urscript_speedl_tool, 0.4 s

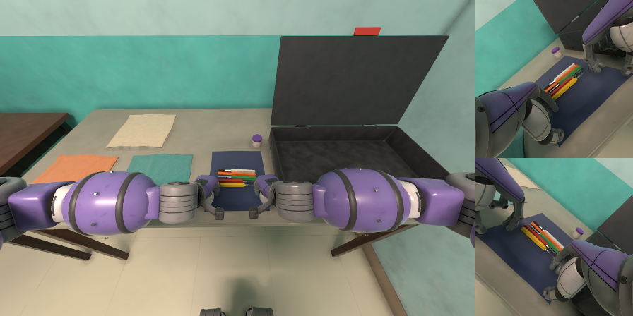R 81 485 244, 0 100 0, -17 1 98, 36, tips 15 21 125, 24 72 126, 6 72 125, -10 40 66. L -84 486 243, 0 100 0, -17 0 -99, 35, tips 15 -22 124, 23 -72 125, 6 -72 125, -10 -40 66. Base. Head 0 49. Camera 519, 0 75 66, 100 0 0

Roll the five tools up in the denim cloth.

speedl(in_tool([0.000, 0.002, 0.013, -0.02, 0.00, 0.00]), a=5) # right
rq_move(159) # right
set_thumb([0.000, 0.000, 0.000]) # right
set_index([0.000, 0.000, 0.000]) # right
set_middle([0.000, 0.000, 0.000]) # right
set_ring([0.000, 0.000, 0.000]) # right
speedl(in_tool([0.001, -0.003, 0.014, 0.00, 0.00, 0.00]), a=5) # left
rq_move(161) # left
set_thumb([0.000, 0.000, 0.000]) # left
set_index([0.000, 0.000, 0.000]) # left
set_middle([0.000, 0.000, 0.000]) # left
set_ring([0.000, 0.000, 0.000]) # left
set_base([0.000, 0.000, 0.000])
set_head([0.00, 0.00])
